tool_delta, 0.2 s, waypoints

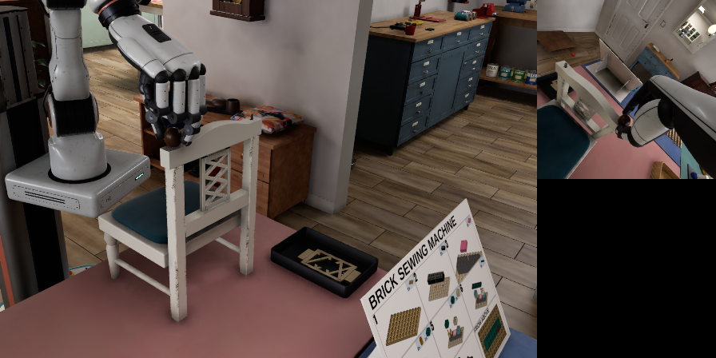R -146 313 818, 0 100 -1, 91 0 -41, 15, tips 22 41 176, 22 91 179, 9 63 106, -14 58 94, -30 57 84. Base. Camera 1460, 2 44 90, 100 -5 0

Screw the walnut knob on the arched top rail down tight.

R500500500500500500505t493497500i507502500m500500500r500500500l499500499 B500500500
